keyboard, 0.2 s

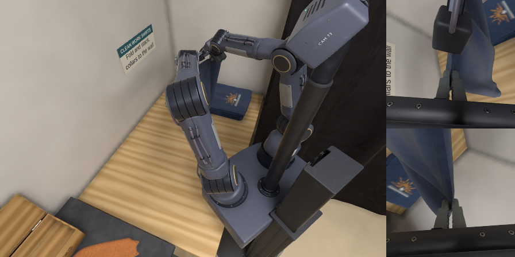R 74 544 990, -9 70 70, -57 -62 54, 5. L -47 544 863, -5 69 72, 58 61 -54, 4. Base. Camera 980, -3 74 67, 100 5 0

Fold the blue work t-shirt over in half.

R> d3 f1 s14 k1 e1 l1 x4 L> d1 f1 s11 k1 e1 l1 x4
